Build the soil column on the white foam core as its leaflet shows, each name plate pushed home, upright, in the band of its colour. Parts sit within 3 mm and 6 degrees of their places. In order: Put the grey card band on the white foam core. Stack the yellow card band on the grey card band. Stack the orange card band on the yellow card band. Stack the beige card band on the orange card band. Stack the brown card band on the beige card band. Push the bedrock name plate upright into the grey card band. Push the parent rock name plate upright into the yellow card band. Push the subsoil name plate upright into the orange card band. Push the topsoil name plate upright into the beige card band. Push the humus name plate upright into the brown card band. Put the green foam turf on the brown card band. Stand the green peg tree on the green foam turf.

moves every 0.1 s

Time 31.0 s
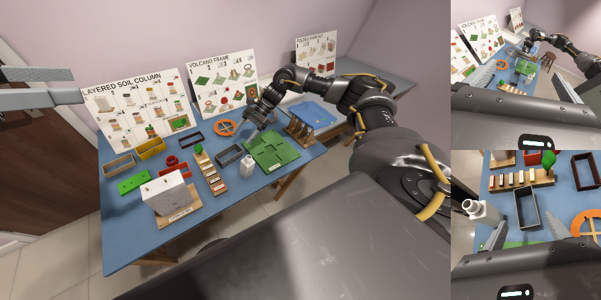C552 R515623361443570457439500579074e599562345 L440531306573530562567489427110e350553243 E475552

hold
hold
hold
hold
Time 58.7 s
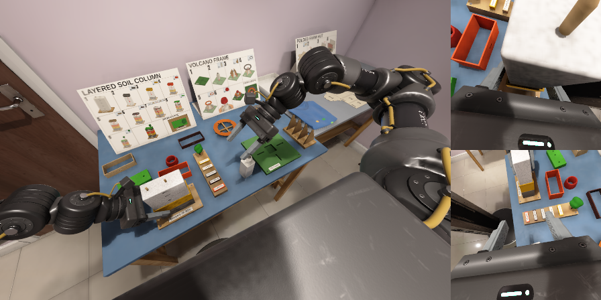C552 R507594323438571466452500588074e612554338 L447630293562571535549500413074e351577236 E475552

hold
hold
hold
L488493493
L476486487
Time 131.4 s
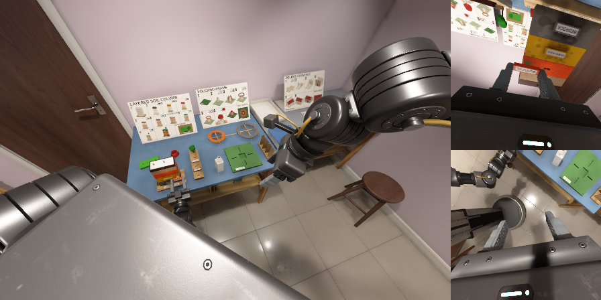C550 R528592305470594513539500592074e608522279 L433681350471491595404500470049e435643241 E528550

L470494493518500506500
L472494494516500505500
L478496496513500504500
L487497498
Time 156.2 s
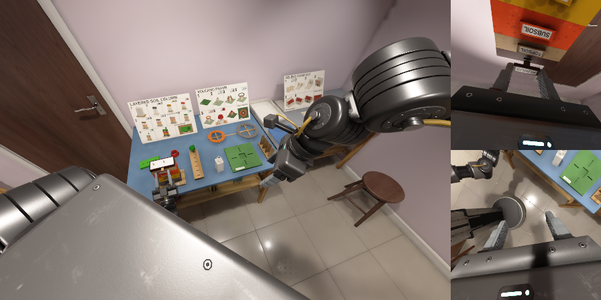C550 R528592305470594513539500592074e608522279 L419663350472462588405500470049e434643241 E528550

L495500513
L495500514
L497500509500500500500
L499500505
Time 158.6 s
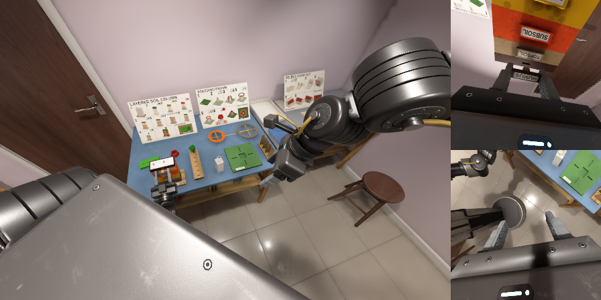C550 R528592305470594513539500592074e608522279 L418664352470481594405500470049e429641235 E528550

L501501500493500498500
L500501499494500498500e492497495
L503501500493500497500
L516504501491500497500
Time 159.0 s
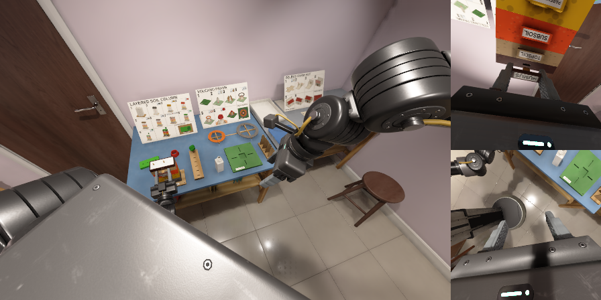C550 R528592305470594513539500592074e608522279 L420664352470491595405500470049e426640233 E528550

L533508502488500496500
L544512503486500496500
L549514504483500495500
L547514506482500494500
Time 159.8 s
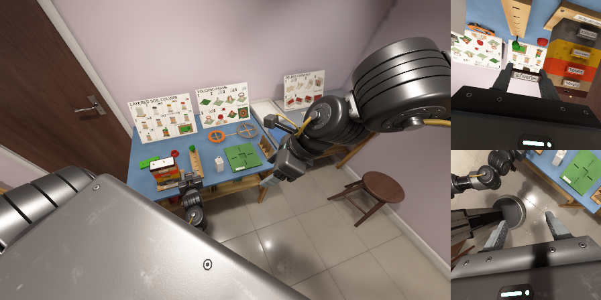C550 R528592305470594513539500592074e608522279 L450675356472537588405500469049e446643238 E528550

L520515509481500494500e514506527
L516515510481500494500e512506531
L512514510481500494500e513505532
L508515510481500494500e516504533
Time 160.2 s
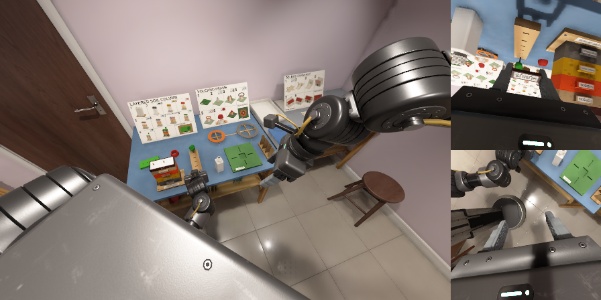C550 R528592305470594513539500592074e608522279 L458681360477564573405500470049e451645249 E528550

L506515511481499494500e517502535
L503515512481499494500
L500515513481500495500
L498516514481500494500
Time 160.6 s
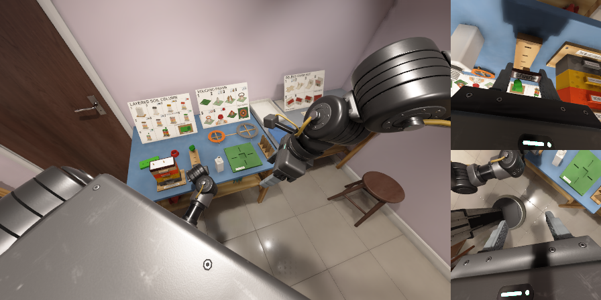C550 R528592305470594513539500592074e608522279 L459687365481581556405499469049e457646265 E528550

L497516515481500494500
L496517516481500494500
L494517517481500494500
L492517518481500494500
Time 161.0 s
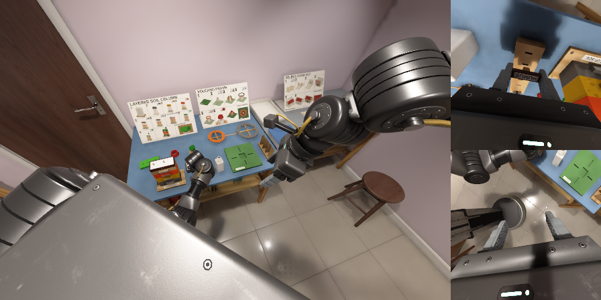C550 R528592305470594513539500592074e608522279 L457695372490595529405499469049e458643284 E528550

L493517518482500494500
L494515516484500495500
L495511513488500496500
L497506507493500498500
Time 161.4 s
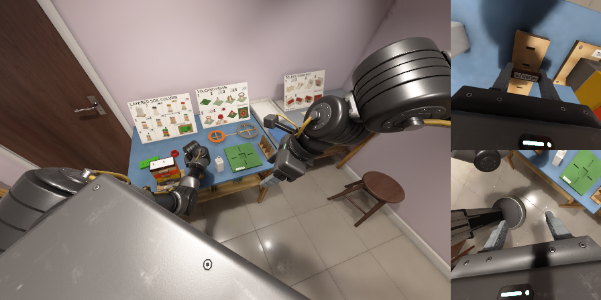C550 R528592305470594513539500592074e608522278 L454701378496600509405499470049e459637302 E528550

hold
hold
hold
hold
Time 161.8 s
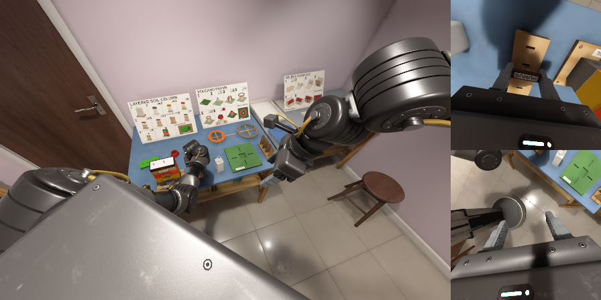C550 R528592305470594513539500592074e608522279 L454701379496600508405499470049e459636304 E528550

L500504500
L501508500
L501509500
L500507500
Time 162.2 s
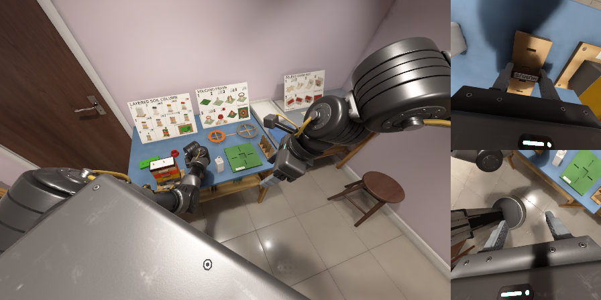C550 R528592305470594513539500592074e608522279 L454704378496600508405499470049e460636304 E528550

L500504500
hold
hold
L500501500500500500511
hold
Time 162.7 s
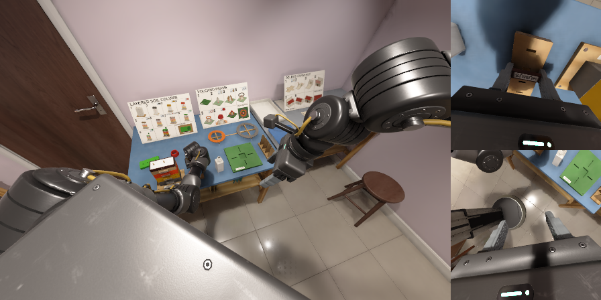C550 R528592305470594513539500592074e608522279 L454705379496600508405499470051e461636304 E528550

hold
hold
hold
hold
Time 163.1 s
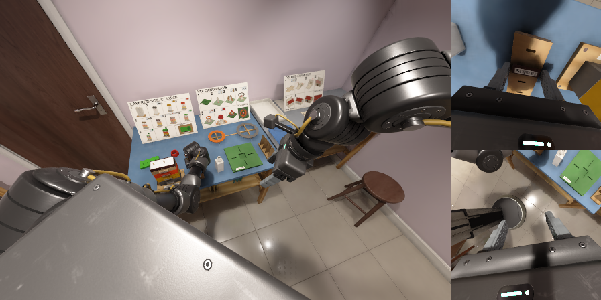C550 R528592305470594513539500592074e608522279 L454705379497600508405499470059e461636304 E528550

hold
hold
Le510496504
Le518492509
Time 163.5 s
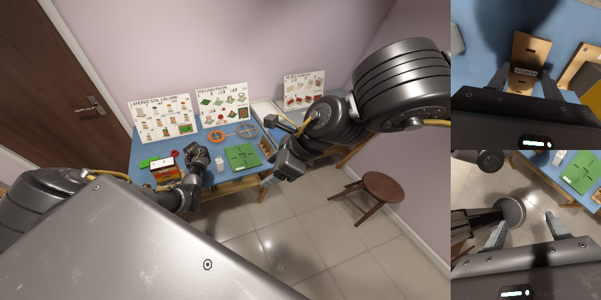C550 R528592305470594513539500592074e608522279 L454705379497600509405499470060e462636305 E528550

Le522489512
Le522487512
Le522485513
Le521485513
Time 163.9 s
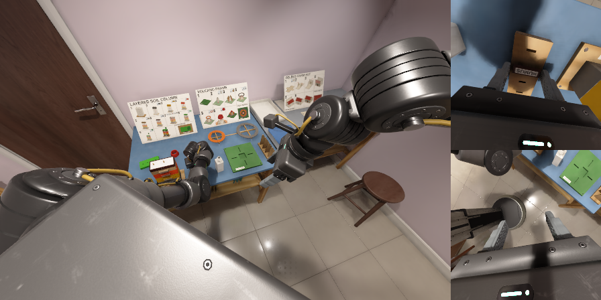C550 R528592305470594513539500592074e608522279 L454705379497600509405500470060e471631309 E528550

Le521484513
Le520483514
Le518483514
Le516482514
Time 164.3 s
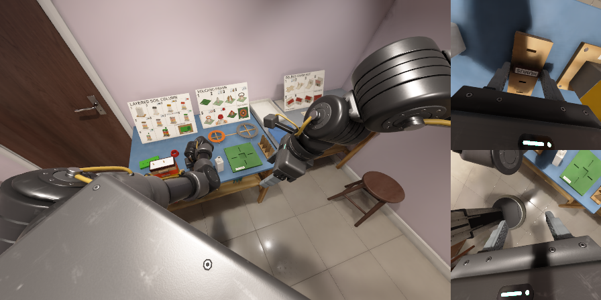C550 R528592305470594513539500592074e608522279 L454704379497600509405499470060e479624315 E528550

Le515481514
Le514481514
Le512480515
Le510479515
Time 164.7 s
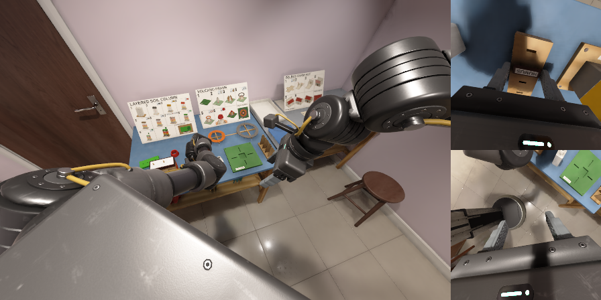C550 R528592305470594513539500592074e608522279 L454705379496600509405499470060e484616321 E528550

Le509479516
Le507479516
Le505478516
Le503478517
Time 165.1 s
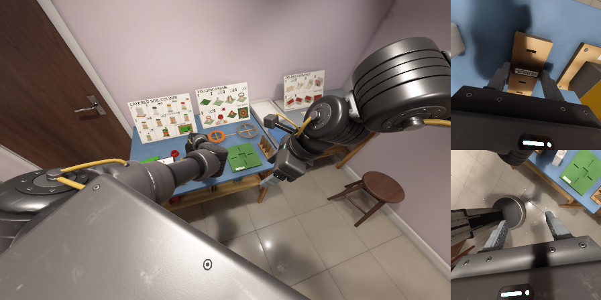C550 R528592305470594513539500592074e608522279 L454705379496600508405499470060e487607327 E528550

Le502478517
Le499478517
Le497477517
L500499501e496478517
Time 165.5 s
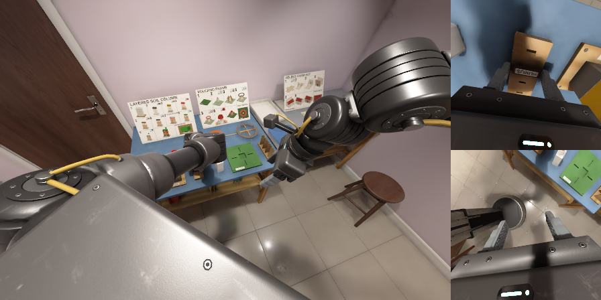C550 R528592305470594513539500592074e608522279 L454705379496600508405499470060e487598334 E528550

L500492501e500481512
L500484500e506483506
L500480499
L501478499
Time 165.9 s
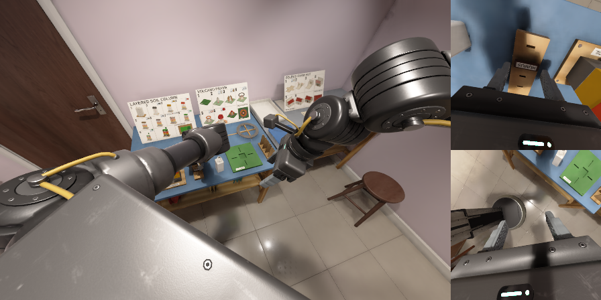C550 R528592305470594513539500592074e608522279 L454699378496600508405499470060e489591337 E528550

L505475494
L509470490
L511462488
L509454490e523467497
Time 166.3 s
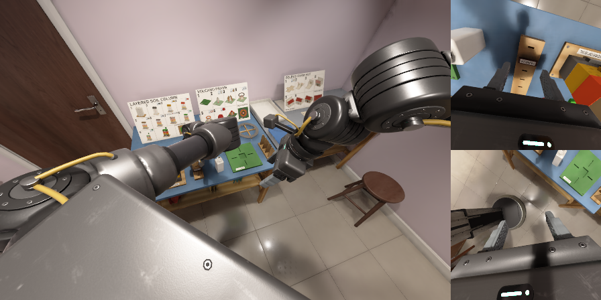C550 R528592305470594513539500592074e608522279 L458685375496600509405499470060e498583335 E528550

L504449495e517463501
L499448500e510464504
L494449506e504465506
L491451510
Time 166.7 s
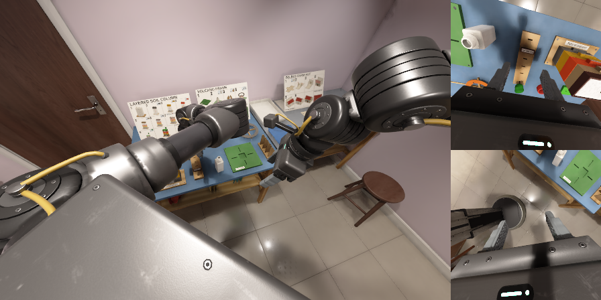C550 R528592305470594513539500592074e608522279 L457666375496600509405499470060e503568336 E528550

L491458512
L492469510
L495482506
L498492502
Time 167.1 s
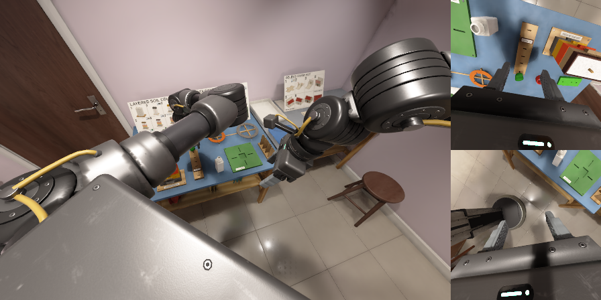C550 R528592305470594513539500592074e608522279 L455653379496600509405499470060e501560339 E528550

hold
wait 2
L500501500
L498502501501499499500
L496504503503497499500
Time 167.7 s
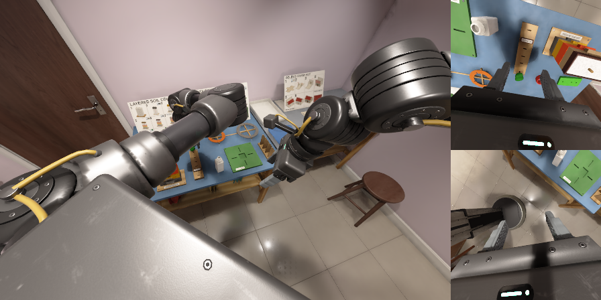C550 R528592305470594513539500592074e608522279 L454653379497600509405500469060e501560339 E528550

L493507505504495499500e498512500
L490510507505494499500e496521500
L487512509507493498500e495527499
L485514510509491497500e494531498
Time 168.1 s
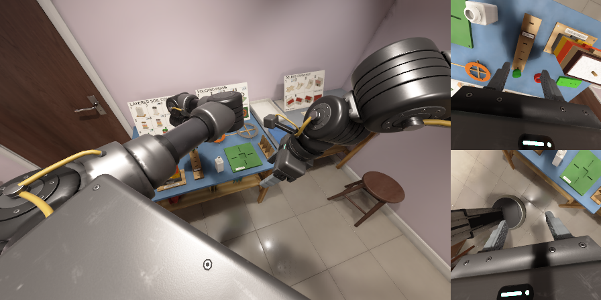C550 R528592305470594513539500592074e608522279 L450656382497599516408504461060e499567339 E528550

L484515511510490496500e493535496
L484516511511490495500e491541494
L484516511511490494500e488544492
L485517510511490492500e486548489
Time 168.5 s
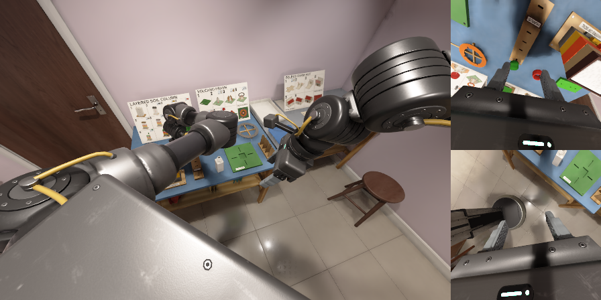C550 R528592305470594513539500592074e608522279 L444663386501596529415516450060e495583337 E528550

L487517508512490490500e483552484
L491517504511491488500e482553480
L495517501510493486500e479554476
L498516497508494485500e475554472
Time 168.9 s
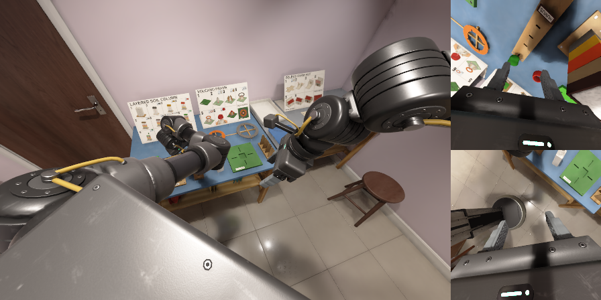C550 R528592305470594513539500592074e608522279 L440670389511589544426537443060e487604330 E528550

L501514493506495484500e472553468
L502512491503497484500e468551465
L500508492500500488500e465546464
L496508493497504494500e465539466
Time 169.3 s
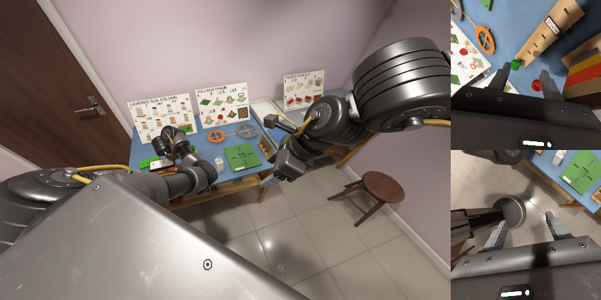C550 R528592305469594513539500592074e607522279 L440673387523585548436551442058e473624317 E528550

L493506498497507500500e469530472
L491502504498510504500e477518481
L493497511499512508500e482511488
L498496512499514510500e482507490
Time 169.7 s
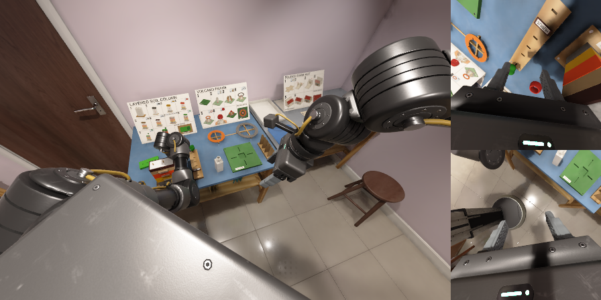C550 R528592305469594513539500592074e607522279 L439675388520591536427539444060e458635307 E528550

L509499508498513511500e484507489
L516502501497512512500e484508487
L521506496497511513500e483507486
R503500498 L522511491497510512500e484507486
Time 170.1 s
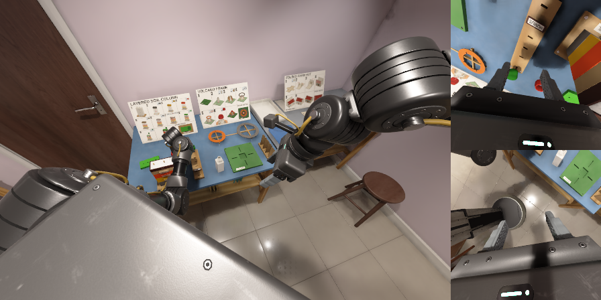C550 R528592305470594513539500592074e608522279 L445676388509596528413521456060e450639301 E528550

L520515489496509510500e485506487
L515516487496508509500e486505488
R498500501 L513515486497507508500e487504489
L511513486498506506500e490504490
